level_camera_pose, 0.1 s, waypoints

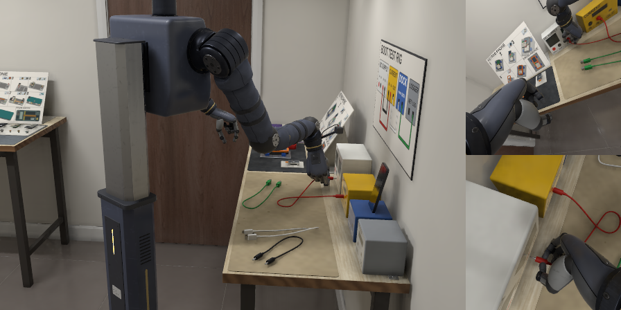R 361 657 1754, 41 78 47, -12 56 -82, 1, tips 18 35 106, 19 57 107, 6 45 62, -10 43 56, -22 41 51. L -9 554 1933, 14 99 1, -98 14 -10, 13, tips 15 -27 124, 15 -66 125, 6 -43 74, -10 -40 66, -22 -39 60. Base. Camera 685, 0 30 95, 100 -1 0
R590664689541578547488556418001t500500500i500500500m500500500r500500500l500500500 L498638733514599501402514490013t500500500i500500500m500500500r500500500l500500500 B500500500

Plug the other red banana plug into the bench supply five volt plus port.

R592664688541578547488556418001t501505498i501495497m500499500 L498638733514599501402514489012i499500499m500500501r500500501 B501500500
